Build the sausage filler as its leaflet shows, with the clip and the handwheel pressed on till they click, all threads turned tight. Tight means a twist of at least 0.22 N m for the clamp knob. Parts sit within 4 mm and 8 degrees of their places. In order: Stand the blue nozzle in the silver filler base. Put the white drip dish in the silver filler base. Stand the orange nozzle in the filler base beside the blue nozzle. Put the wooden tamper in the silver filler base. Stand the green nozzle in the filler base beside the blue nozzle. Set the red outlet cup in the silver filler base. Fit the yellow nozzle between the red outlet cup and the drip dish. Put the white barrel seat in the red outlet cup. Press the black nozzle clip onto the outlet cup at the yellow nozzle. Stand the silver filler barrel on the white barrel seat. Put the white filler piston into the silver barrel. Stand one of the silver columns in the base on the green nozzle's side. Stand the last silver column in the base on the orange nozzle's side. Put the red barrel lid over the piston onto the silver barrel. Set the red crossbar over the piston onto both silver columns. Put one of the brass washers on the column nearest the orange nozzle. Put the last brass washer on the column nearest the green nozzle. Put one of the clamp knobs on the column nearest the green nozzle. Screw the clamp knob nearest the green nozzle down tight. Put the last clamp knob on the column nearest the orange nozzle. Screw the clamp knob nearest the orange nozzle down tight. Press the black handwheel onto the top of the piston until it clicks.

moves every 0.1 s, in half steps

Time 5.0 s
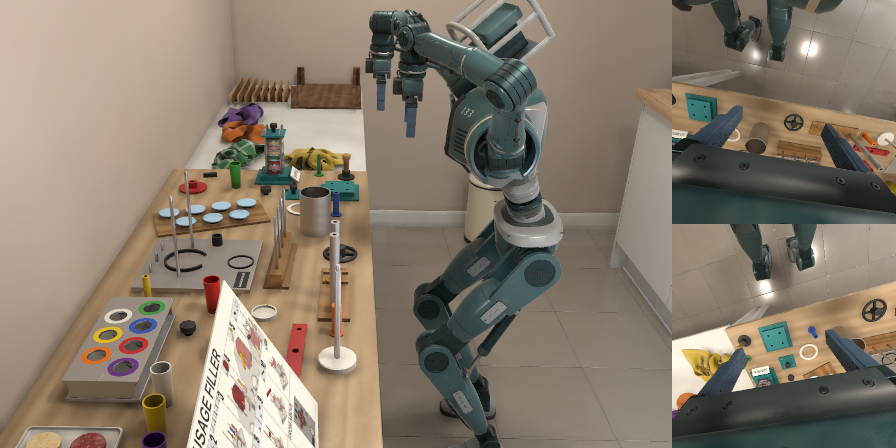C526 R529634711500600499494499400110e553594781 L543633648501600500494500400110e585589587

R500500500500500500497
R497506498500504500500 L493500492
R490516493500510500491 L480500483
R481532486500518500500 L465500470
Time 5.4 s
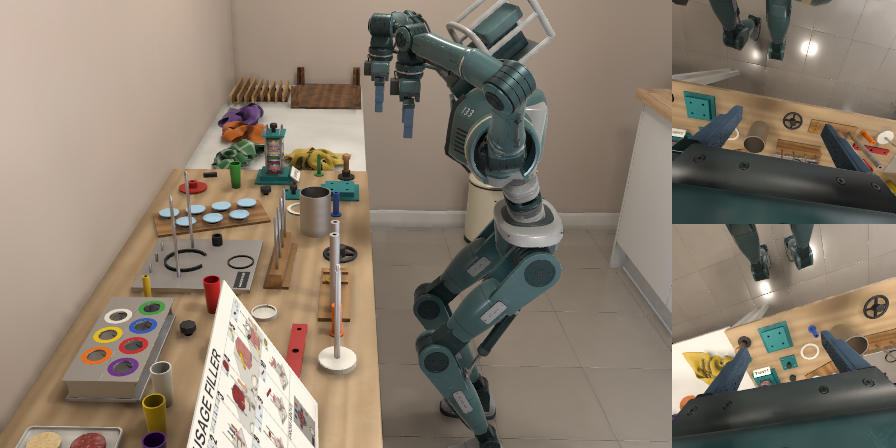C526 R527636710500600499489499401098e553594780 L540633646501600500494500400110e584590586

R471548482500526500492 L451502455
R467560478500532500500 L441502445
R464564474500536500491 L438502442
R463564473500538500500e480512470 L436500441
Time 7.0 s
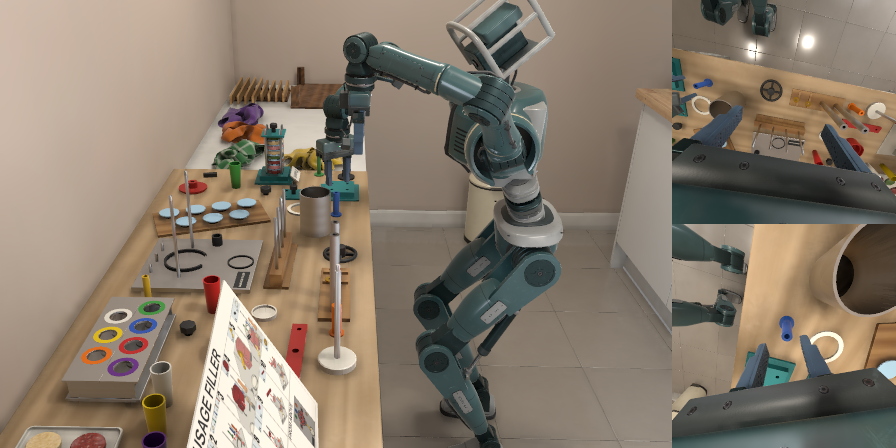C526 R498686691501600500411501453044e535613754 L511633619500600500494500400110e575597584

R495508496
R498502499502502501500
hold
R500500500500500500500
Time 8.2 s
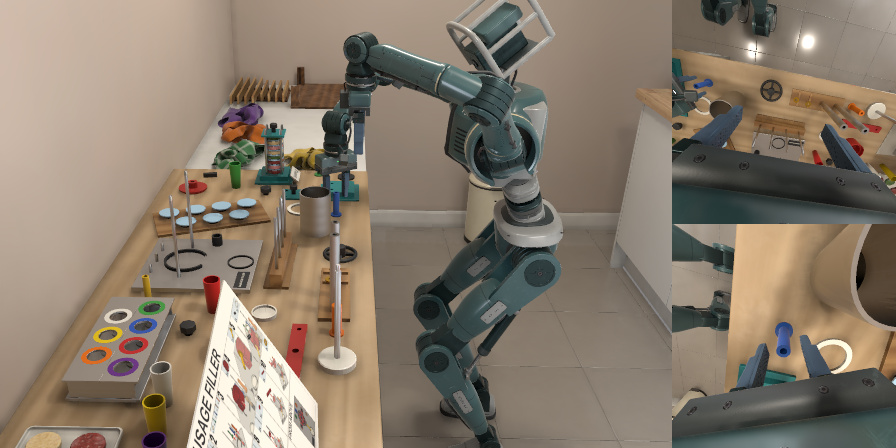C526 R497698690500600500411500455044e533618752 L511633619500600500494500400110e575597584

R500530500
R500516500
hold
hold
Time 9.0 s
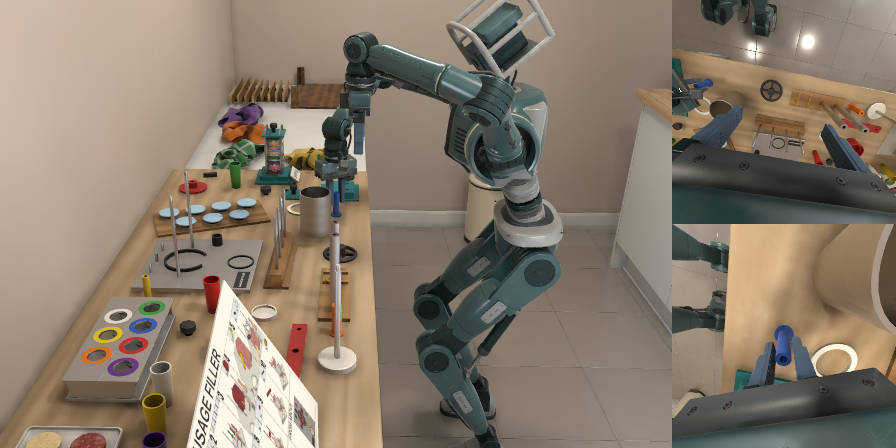C526 R497701690500600500411500455019e532621752 L511633619500600500494500400110e575597584

hold
hold
hold
hold
R500482500
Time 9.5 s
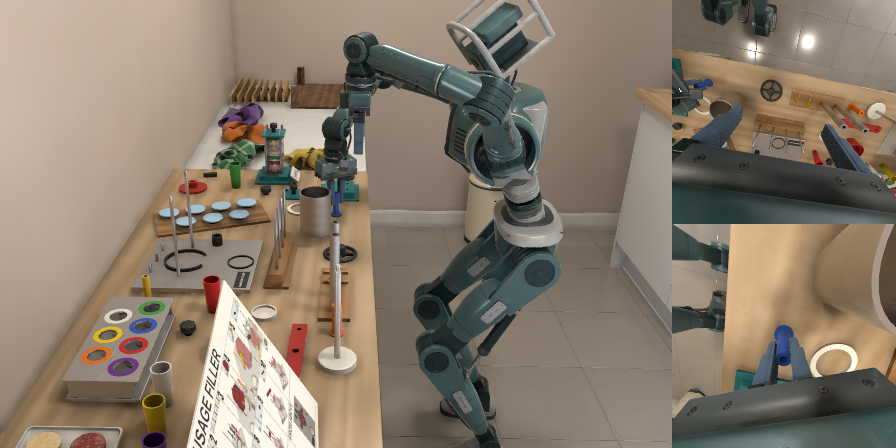C526 R497700691500600500411500455016e532621752 L511633619500600500494500400110e575597584

R499462502
R498436513500502500500
R498422530500506500500e519452529
R495416554500508500500
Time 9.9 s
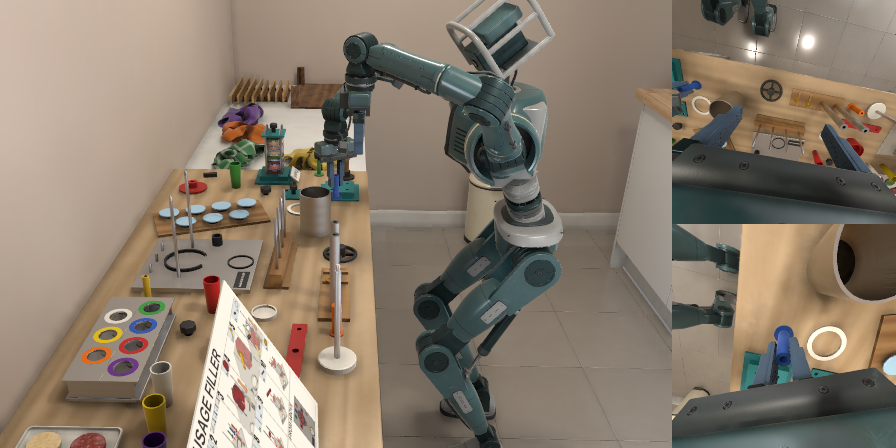C526 R497686695500600500410500457016e535614756 L511633619500600500494500400110e575597584

R495422571500512500500
R493434584500514500500
R492446593500514500500
R493460601501516498500
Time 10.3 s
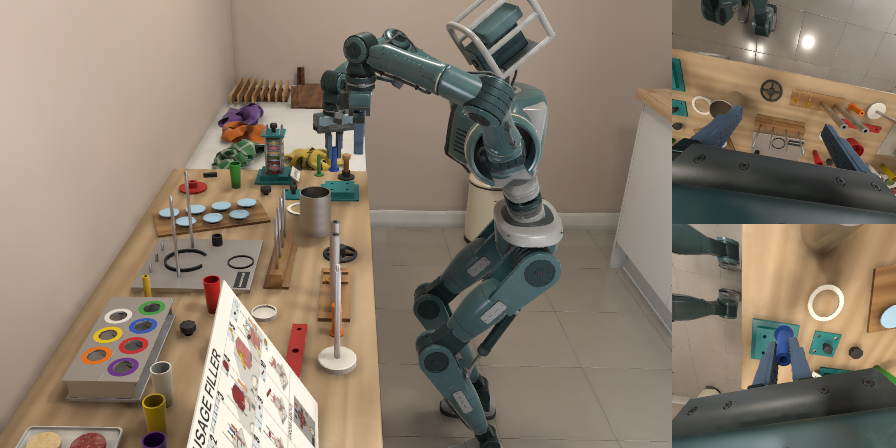C526 R495673713499600499406499466016e540606770 L511633619500600500494500400110e575597584

R492474606501516498500e531486572
R490484605500516500500e532490568
R491490607502518501500
R490492609503518500500
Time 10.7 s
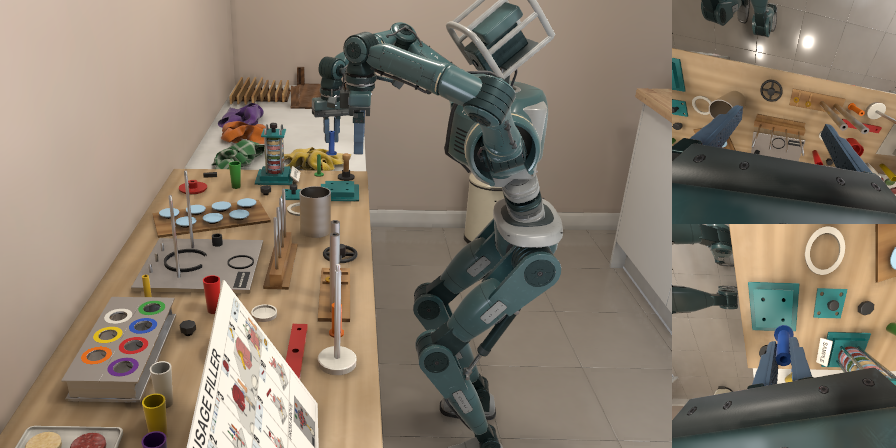C526 R494669737499600500402499479016e547604786 L511633619500600500494500400110e575597584

R491492610501518498500
R490490609500516500500
R491492610500516500500e535506550
R492492608500518500500
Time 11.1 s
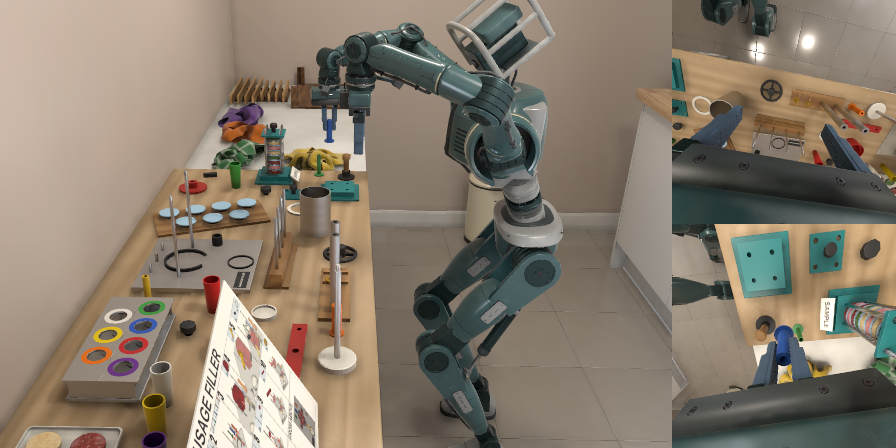C526 R492667760500600499400500491016e555606799 L511633619500600500494500400110e575597584

R491492607502518501500e529520546
R490490609502518501500e524530545
R490492609501516498500e521524535
R491492607501516498500
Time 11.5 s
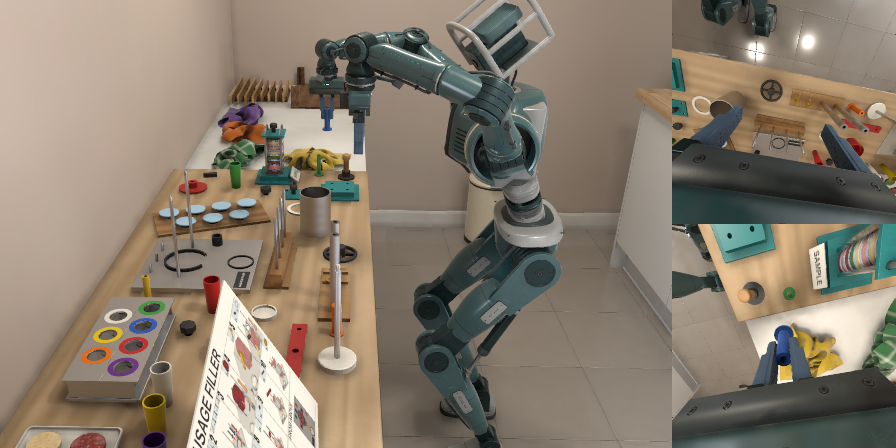C526 R490665784500600499400500504016e560611808 L511633619500600500494500400110e575597584

R492492606503518500500
R491492607502518501500
R491492610500518500500
R491492607500516500500
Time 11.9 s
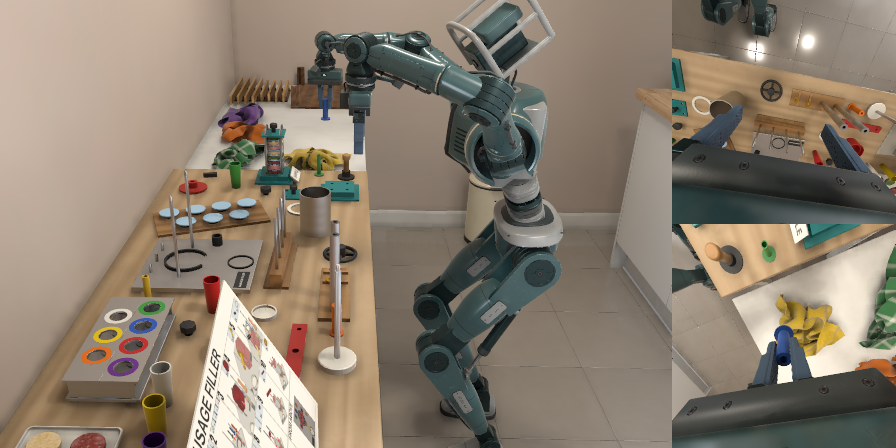C526 R488664807500600499402500517016e563615812 L511633619500600500494500400110e575597584

R491492607502516501500
R490492602502516501500
R492494593501516498500
R494496565501510498500
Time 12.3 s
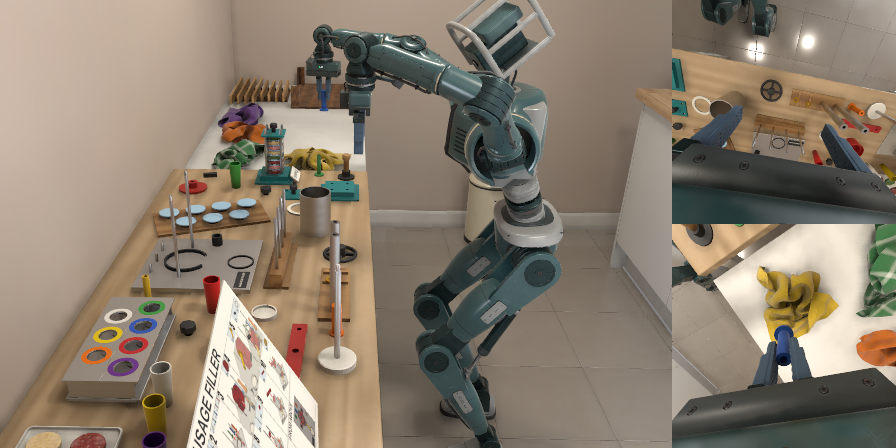C526 R487662828500600499404500529016e560618811 L511633619500600500494500400110e575597584

R496496539502506501500
R497496520
R499498509
R498500503
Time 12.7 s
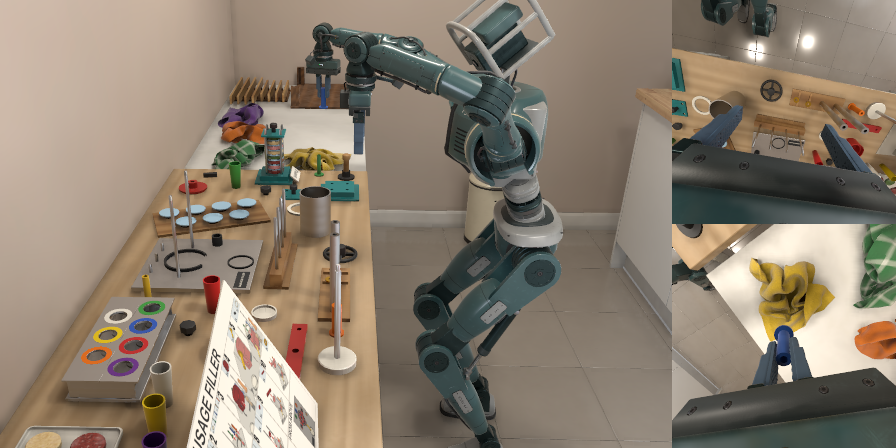C526 R486662832499600500405499530016e557619809 L511633619500600500494500400110e575597584

R497500500500502500500
hold
hold
hold
R500496500e500490497 L500496500
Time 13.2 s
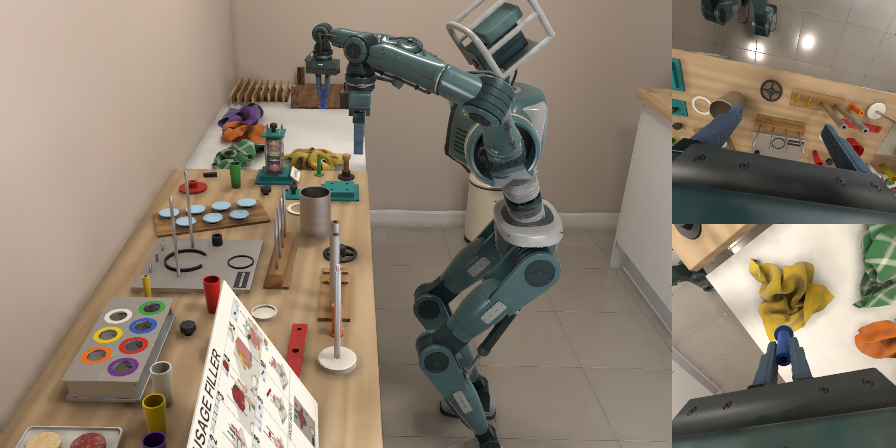C526 R486662832499600500405499531016e557619809 L511633619500600500494500400110e575597584

R500482500e500476497 L500482500e499484502
R500464500e500464497 L500466500e499468502
R502454501e498458499 L500452500e499456502
R502450501e497456498 L500448500e498454503
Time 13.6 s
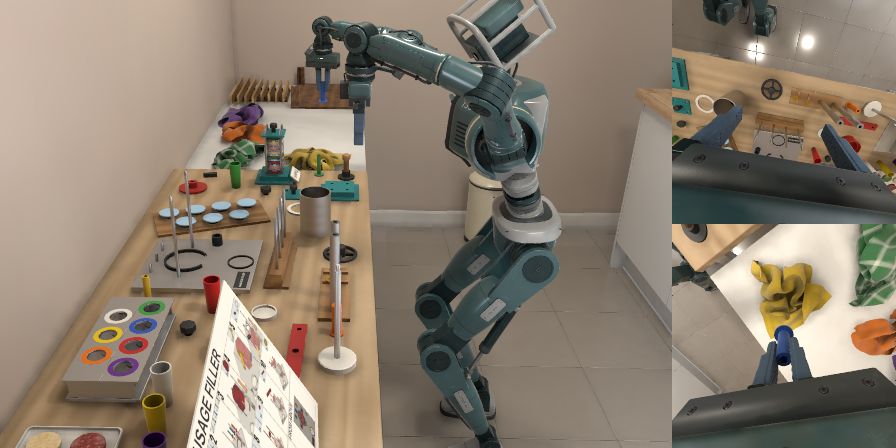C526 R486655832499600500405499531016e557612808 L511626619500600500494500400110e575591584

R500454500e498458499 L500454500e499456502
R500458500e500458500 L500460500e500458500
R500468500e502460504 L500468500e500462497
R500484500e502474504 L500484500e498476496
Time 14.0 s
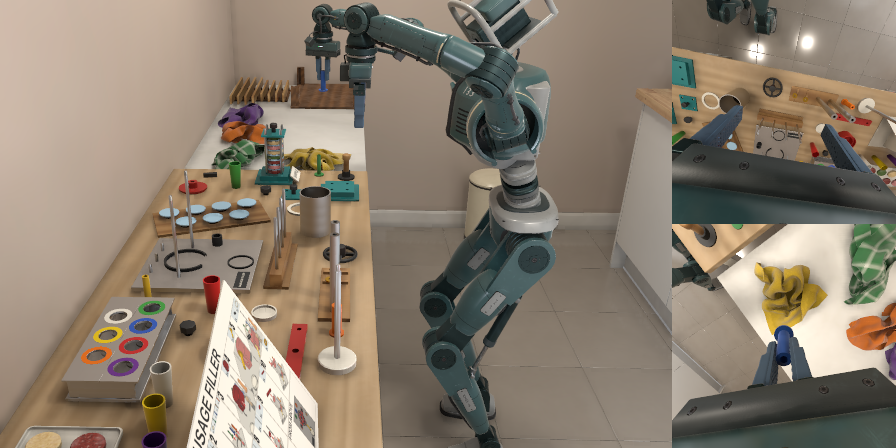C526 R486646832499600500405499531016e557603808 L511617619500600500494500400110e575582584

hold
hold
hold
hold
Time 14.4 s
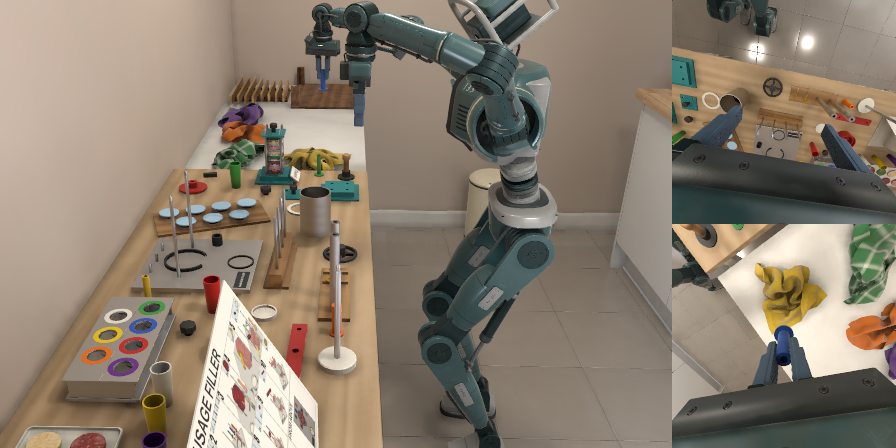C526 R486646832499600500405500531016e557602809 L511617619500600500494500400110e574581584

hold
B502502503
B506506510
B511511519
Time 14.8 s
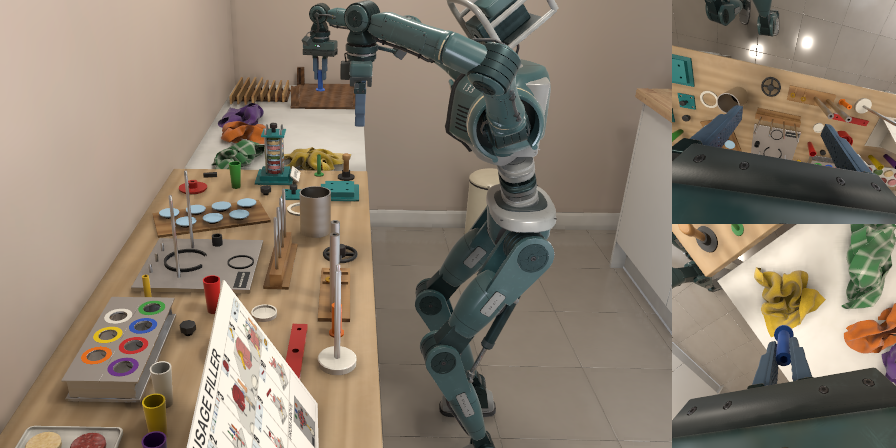C526 R482646828499600500404499529016e555602807 L511616616500600500496500400110e575581582

B515516526
B519520533
B523524540
B527528547
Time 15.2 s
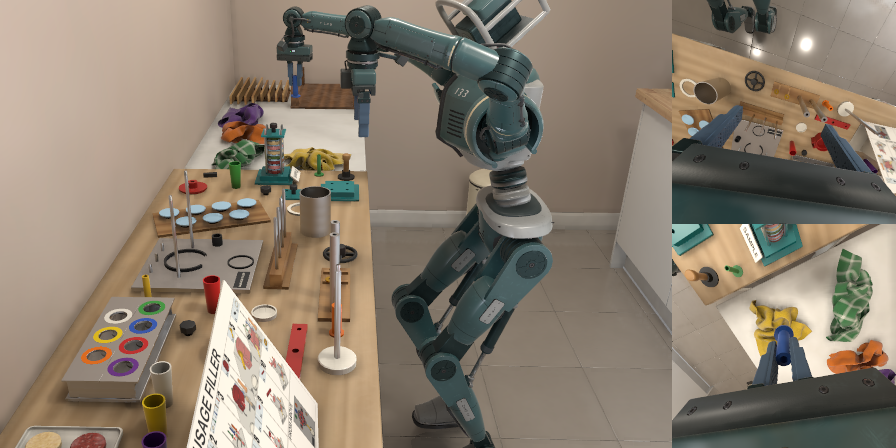C526 R460646805499600500402499519016e536602793 L511616596500600500506500400110e578581571

B529531552
B532534556
B534537560
B535539563
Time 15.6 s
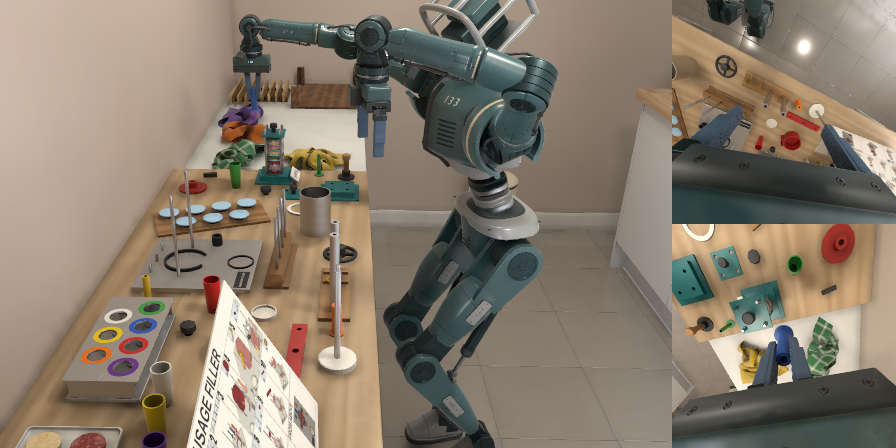C526 R429646762500600500400500502016e507602764 L515616565500600500523500403110e585581552

B536540566
B536540565
B537540566
B535539564
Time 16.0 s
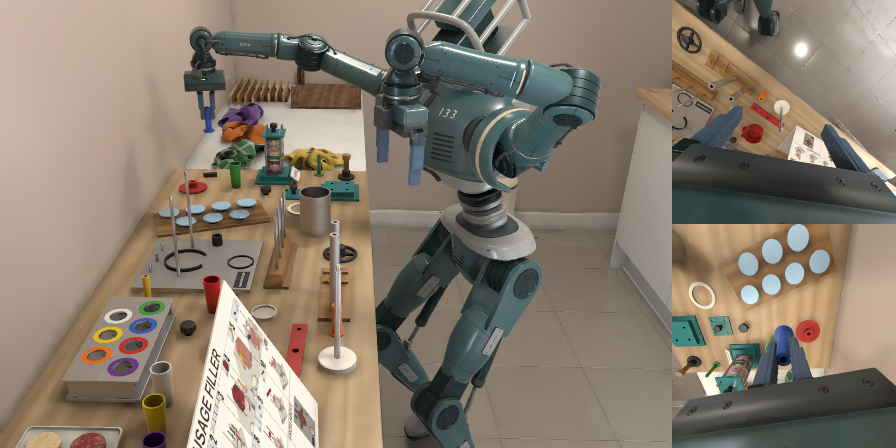C526 R404646707500600500402500482016e480602725 L527617531500600500542500409110e598581532

B535538563
B533537560
B531533555
B528530550
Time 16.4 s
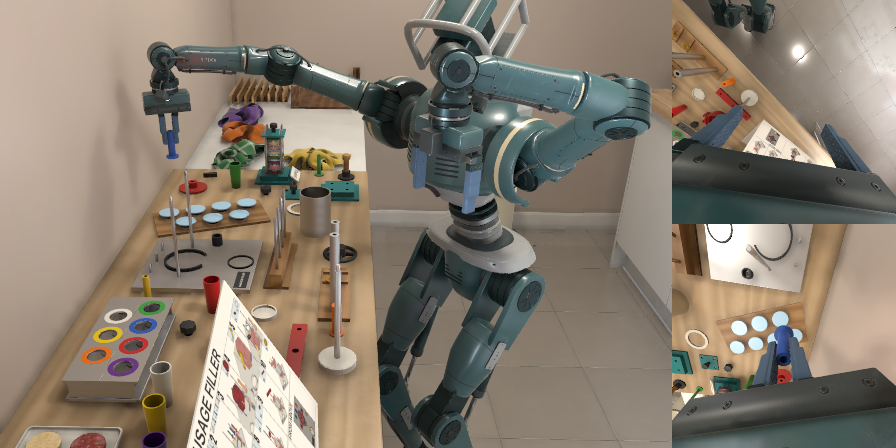C526 R391645654500600500406500465016e463602684 L543617503500600501557500418110e613581516

B525527544
B522524539
B519519533
B514514525
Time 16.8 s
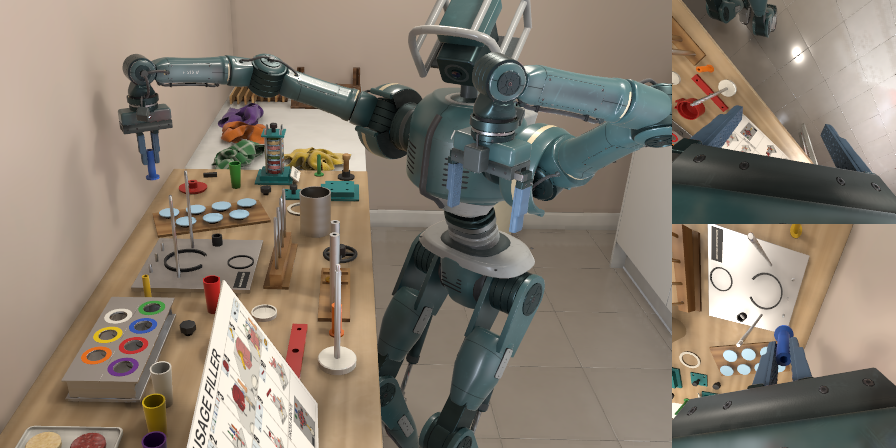C526 R388645620500600500411500455016e455602656 L556617487500600501566500425110e625581507

B510510517
B505505509
hold
hold
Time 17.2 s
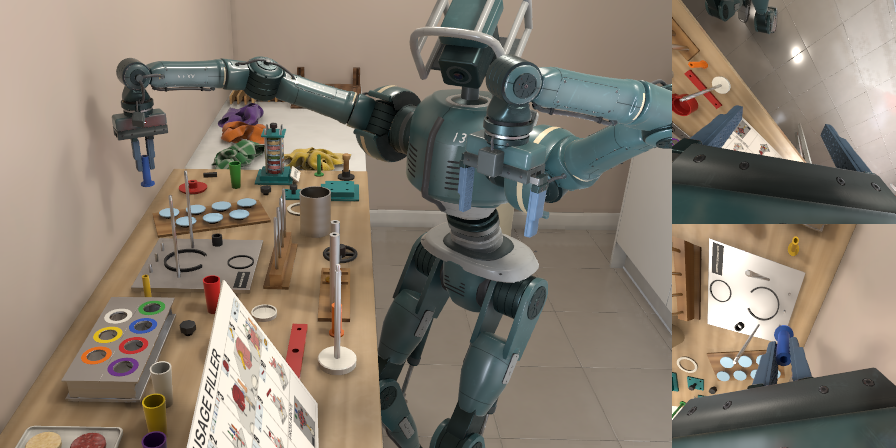C526 R388645613500600500412500453016e454602648 L559617484500600500568500426110e628581505

hold
hold
hold
R500518500
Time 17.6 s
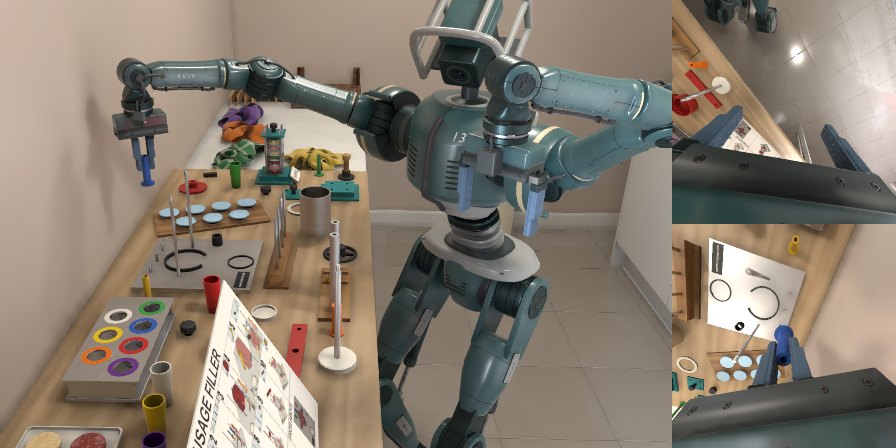C526 R388646614500600499412499453016e454602649 L558617484500600500568500426110e628581505

R499542502
R499570502e491534523
R497590500
R499606502
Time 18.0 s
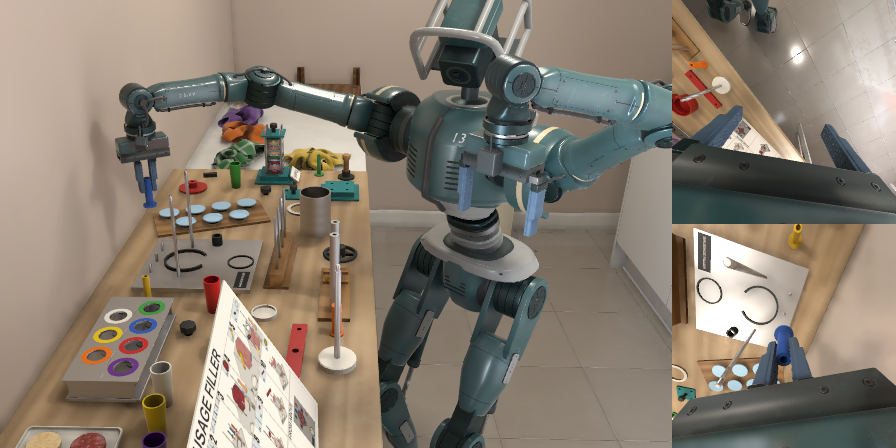C526 R387662614500600500412500453016e452608652 L558617484500600500568500426110e628581505

R499610502
R497606500500500500500
R497598500
R500570500
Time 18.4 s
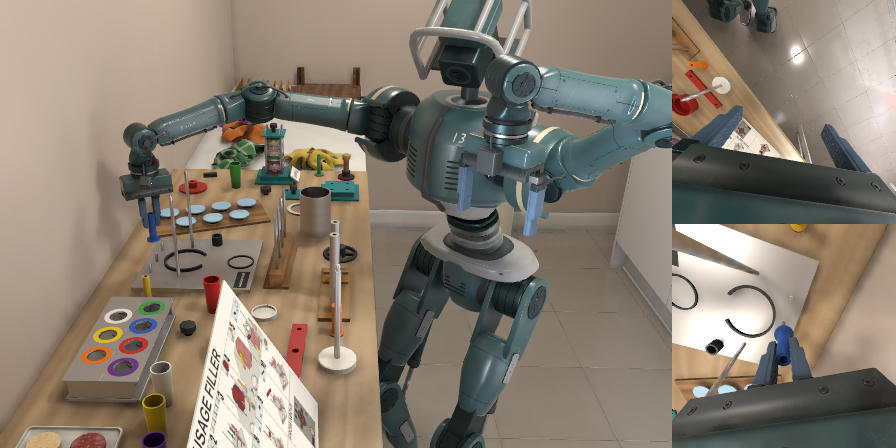C526 R387684614500600500412500453016e450617653 L558617484500600500568500426110e628581505

R501542498
R500522500
R500510500
R500504500
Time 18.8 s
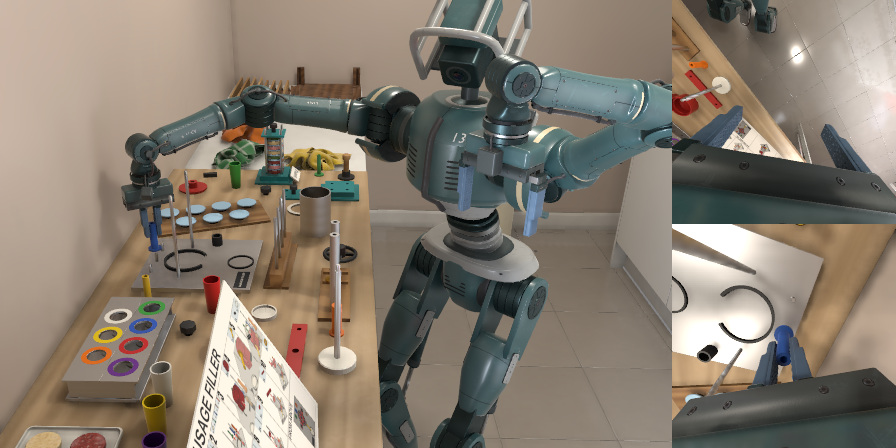C526 R387688614500600500412500453016e450620653 L558617484500600500568500426110e628581505

hold
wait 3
R500502500
R502506501
R502510501
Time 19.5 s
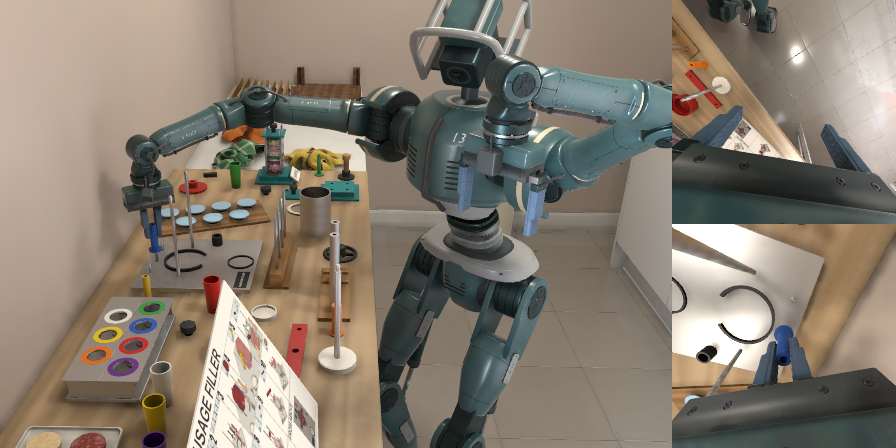C526 R387689614500600500412500453016e450620653 L558617484500600500568500426110e628581505

R502512501
R500512500
R500510500
R500510500
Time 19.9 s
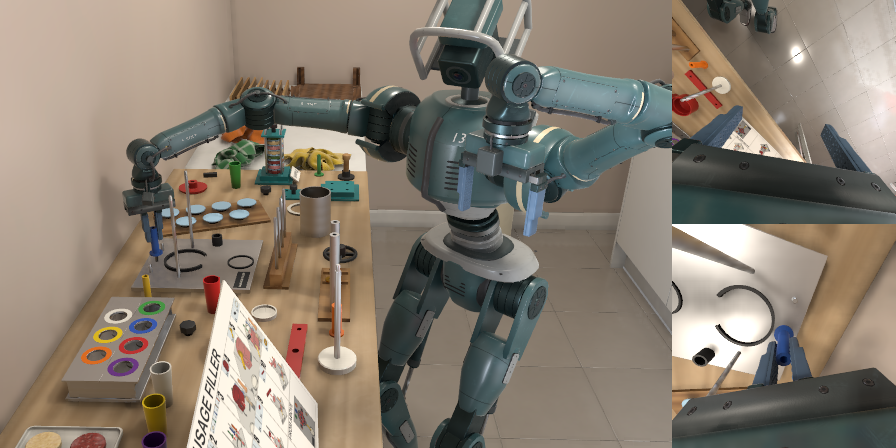C526 R387692614500600500412500453016e450622653 L558617484500600500568500426110e628581505

R500510500
R500510500
R501510498
R501510498
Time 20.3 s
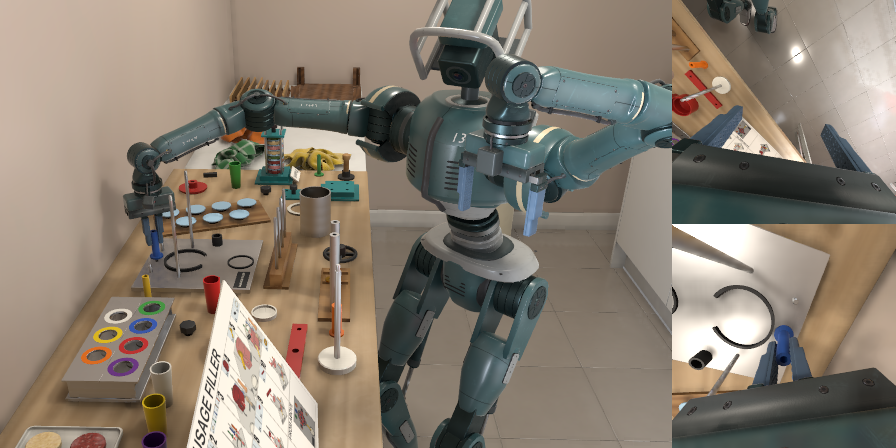C526 R387694614500600500412500453016e450623653 L558617484500600500568500426110e628581505

R500510500
R500510500
R500510500
R500510500
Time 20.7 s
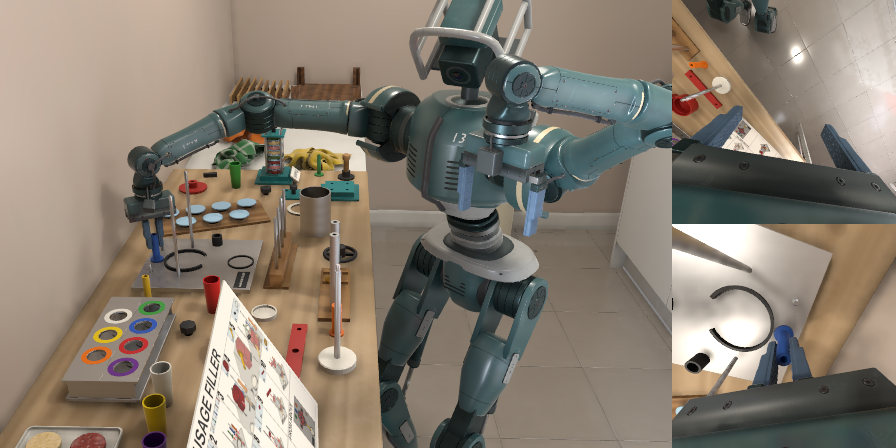C526 R387696614500600500412500453016e450624652 L558617484500600500568500426110e628581505

R500508500
hold
R500502500
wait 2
R500502500500500500514
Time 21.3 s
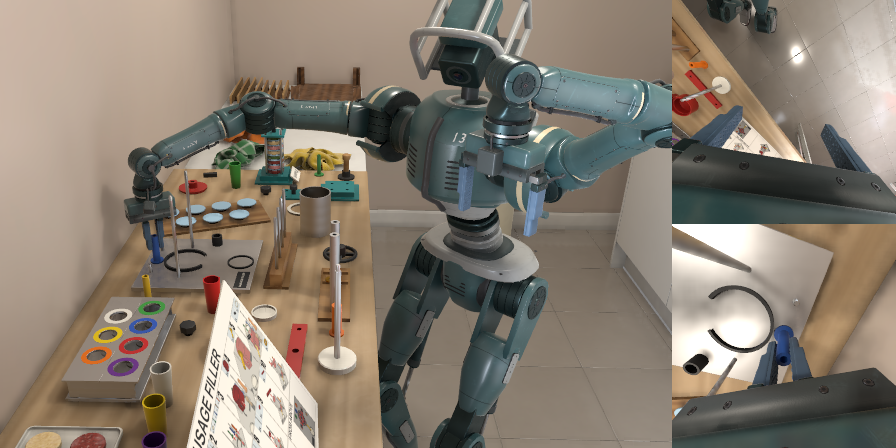C526 R387697614500600500412500453016e449624652 L559617484500600500568500426110e628581505

hold
hold
hold
R500494500
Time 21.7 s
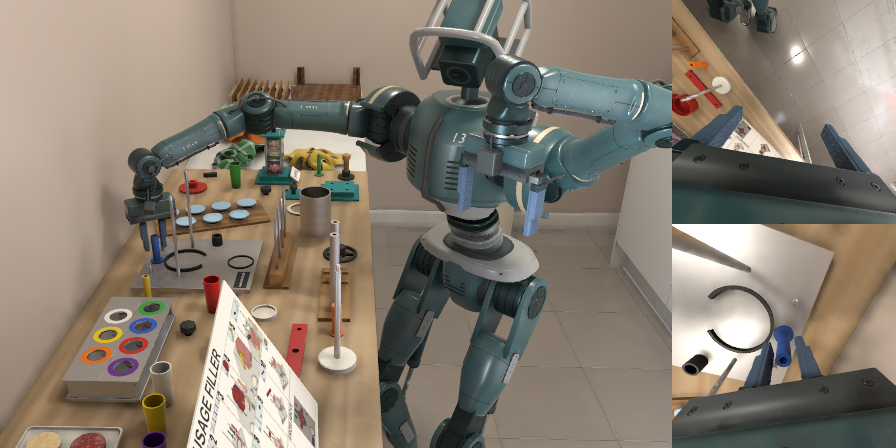C526 R387697614500600500412500453030e449624652 L558617484500600500568500426110e628581505

R500480500
R500458500
R500432500e504462505
R502410497500500500503
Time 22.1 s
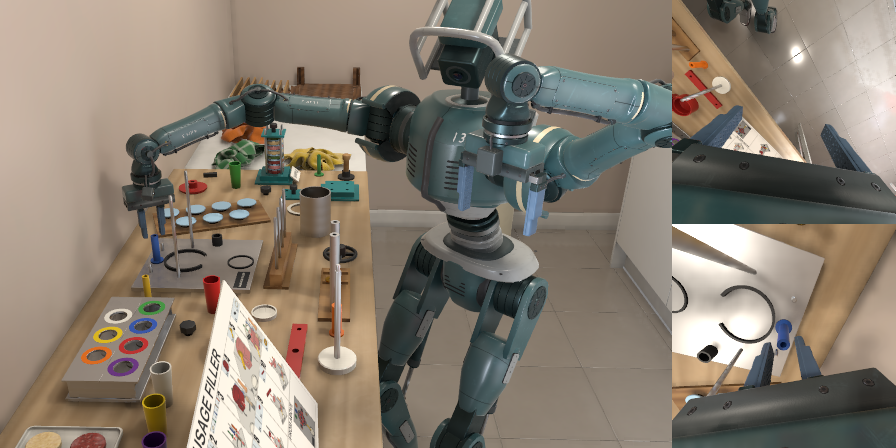C526 R387686614500600500412500453030e450620654 L558616484500600500568500426110e628581505

R515402489
R530404480500500500507
R545414466
R556420457500502500506
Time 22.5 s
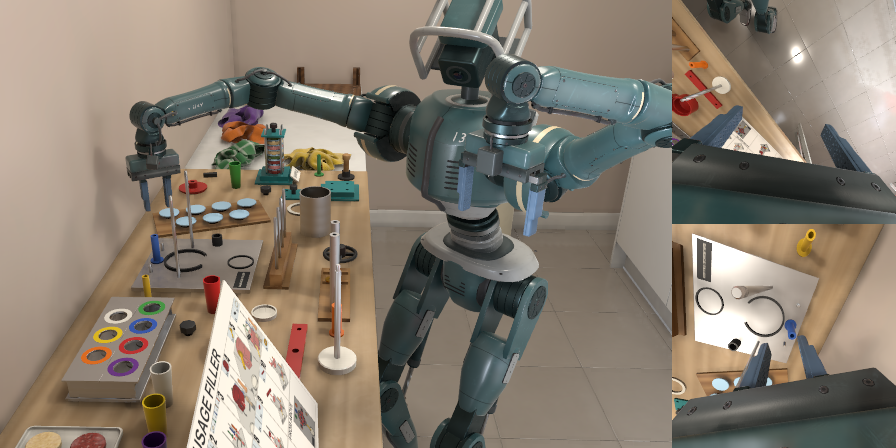C526 R395666608499600500412499453042e452610657 L558617484500600500568500426110e628581505

R563424452
R560430452500500500507
R559434454
R557444455501500498509
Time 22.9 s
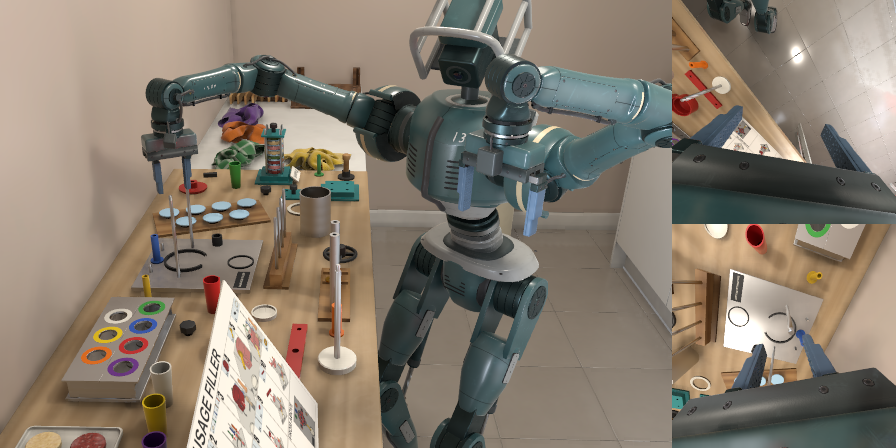C526 R408651598499600500412499453055e454603658 L558617484500600500568500426110e628581505

R554472460e507476490
R551502461500502500504e505484494
R555534459
R560554455498500499504
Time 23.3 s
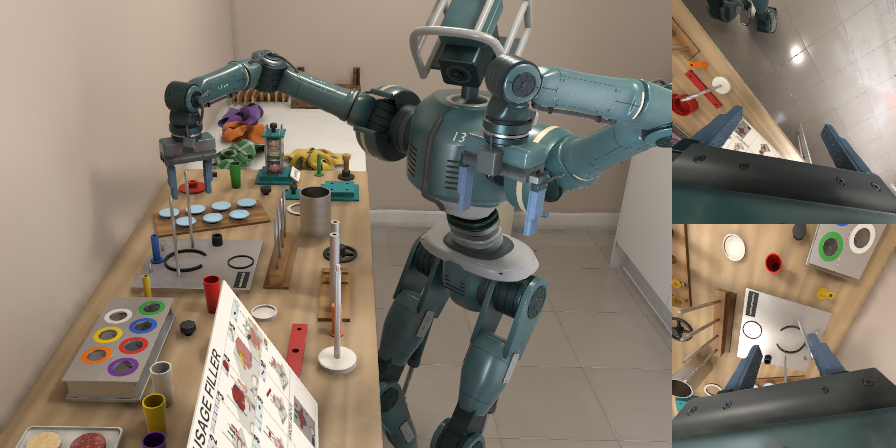C526 R420654589499600500411499454067e455599656 L558617484500600500568500426110e628581505

R563566452
R565568448498500499503
R567568450
R567570450500500500504e496508462
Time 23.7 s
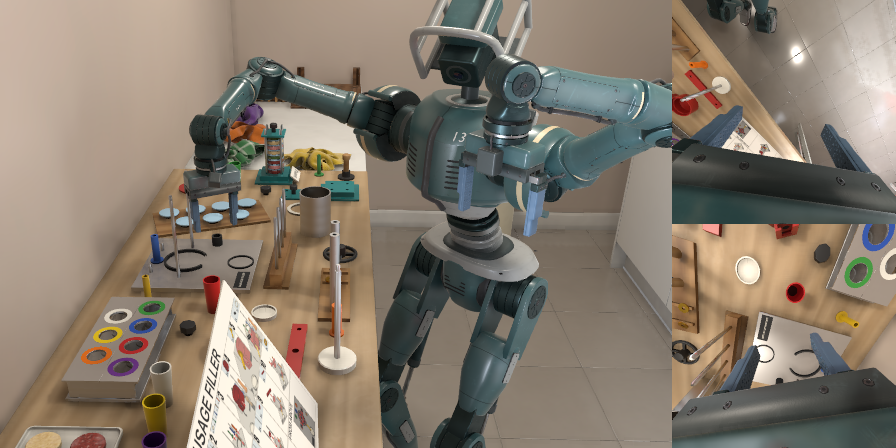C526 R434668579499600500411499454074e453603652 L558617484500600500568500426110e628581505

R567570450e497508453
R564568450500502500500e497512450
R564570450e497516446
R563568452498500499503e500518443
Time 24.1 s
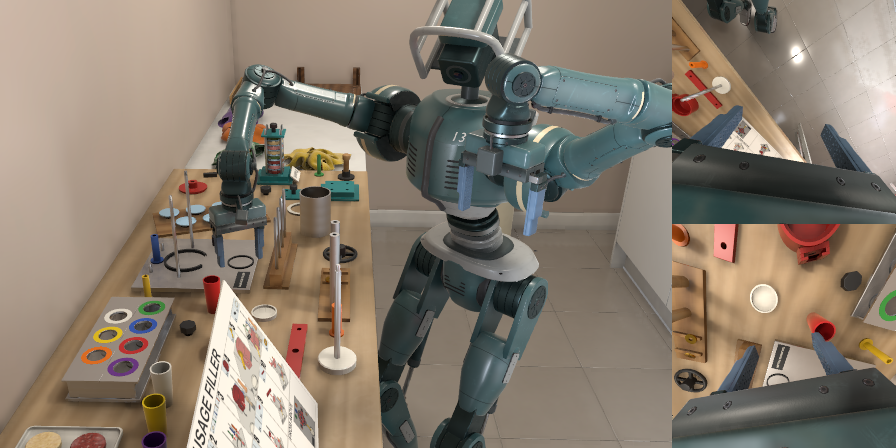C526 R447683568499600500411499455078e453605640 L558617484500600500568500426110e628581505

R559568456
R550560462
R534540473
R521524485
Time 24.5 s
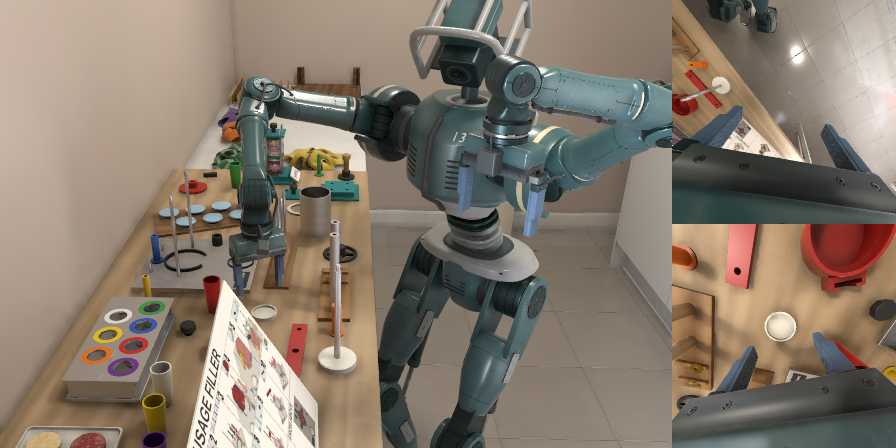C526 R457694560500600500411500455078e453609630 L558617484500600500568500426110e628581505

R510512493
hold
R501502498
hold
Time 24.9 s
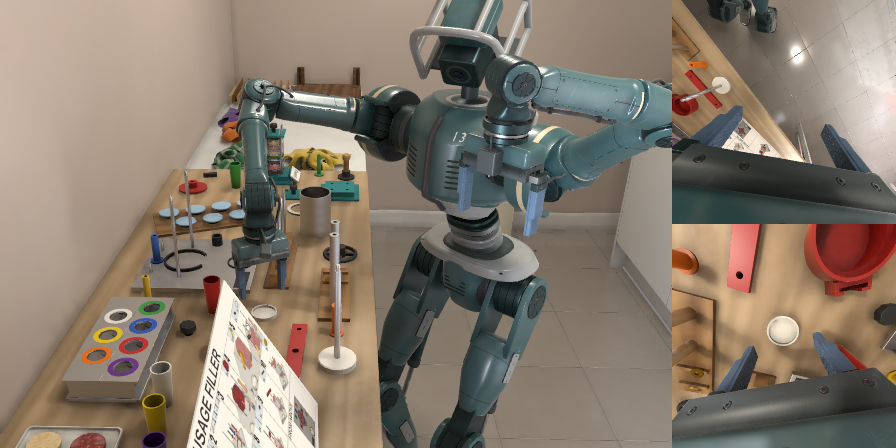C526 R458696560500600500411500455078e453610628 L558617484500600500568500426110e628581505

R500500500
hold
R500500500500502500500
R500500500
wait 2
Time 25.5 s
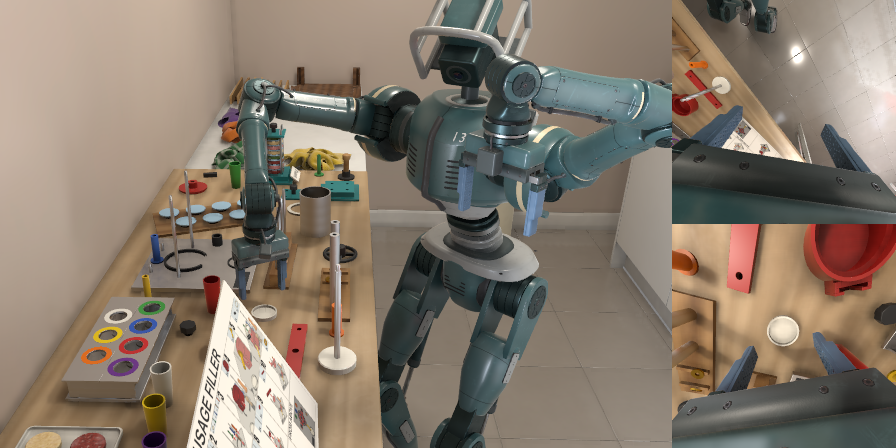C526 R458696560500600500410500456078e453610628 L558617484500600500568500426110e628581505

R500516500
R502534501501498498500
R502550501
R501552498
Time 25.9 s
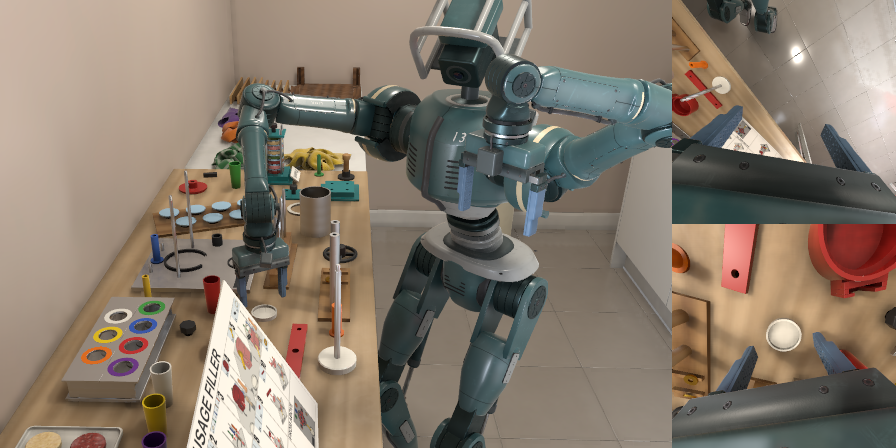C526 R458702560500600500411500455078e453614627 L558617484500600500568500426110e628581505

R502542501
R502528501
R500512500
hold
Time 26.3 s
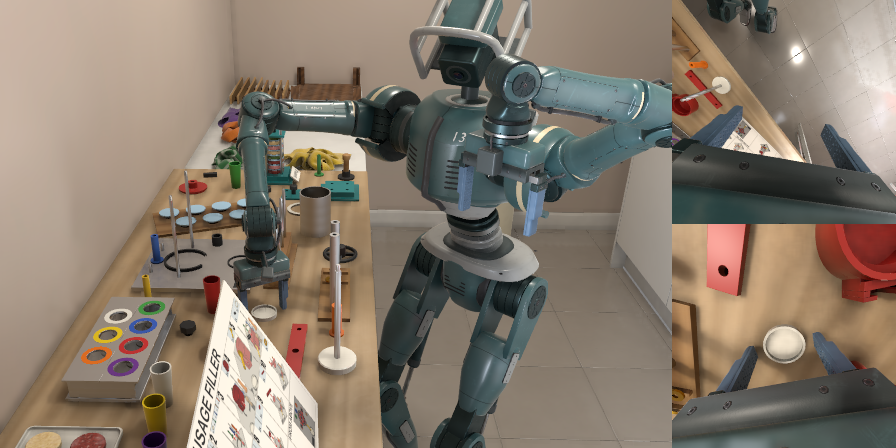C526 R458709560500600500411500455078e453617625 L558617484500600500568500426110e628581505

hold
R500500500500500500460
R500500500500500500460
R500500500500500500460
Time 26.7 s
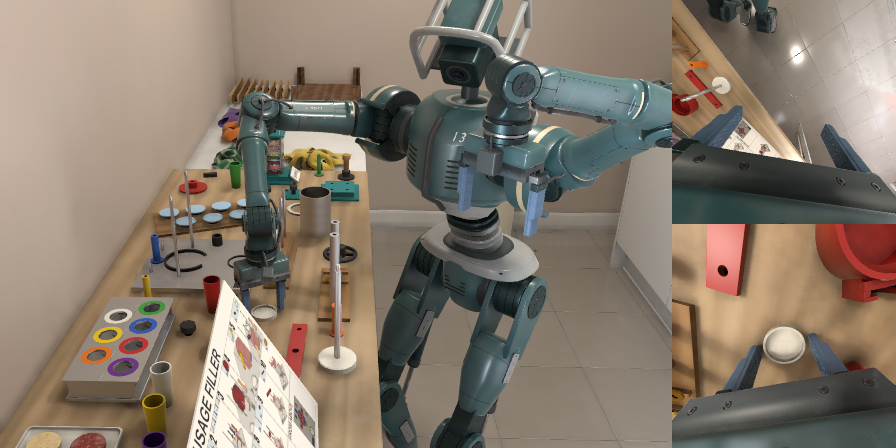C526 R458709560500600500411500455062e453617625 L558617484500600500568500426110e628581505

R500500500500500500460
R500500500500500500460
R500500500500500500490
R500500500500500500490
R500500500500500500490
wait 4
R500484500
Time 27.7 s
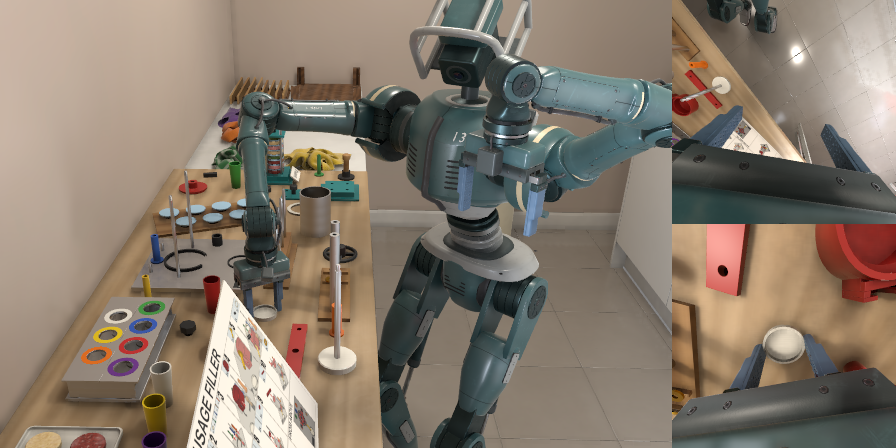C526 R458709560500600500411500455054e453617625 L558617484500600500568500426110e628581505

R499466502
R497440508e501462518
R494420515
R489412529
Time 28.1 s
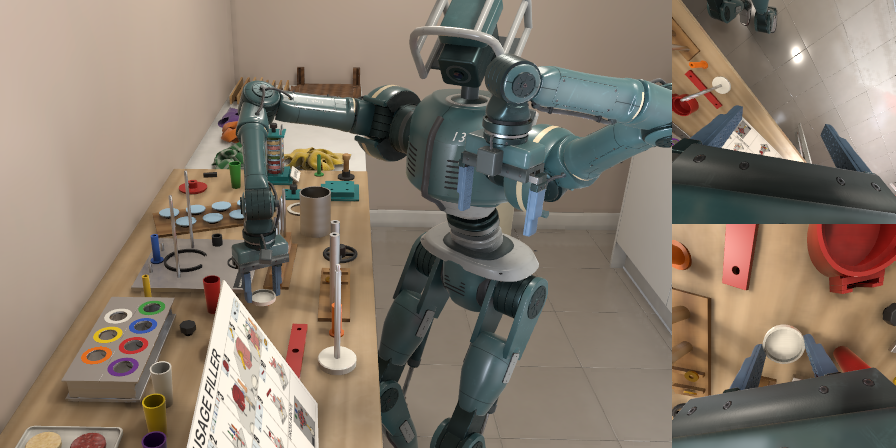C526 R458697561500600500411500455054e453610629 L558617484500600500568500426110e628581505

R483410544
R480412555
R479416556
R479416556e509468569
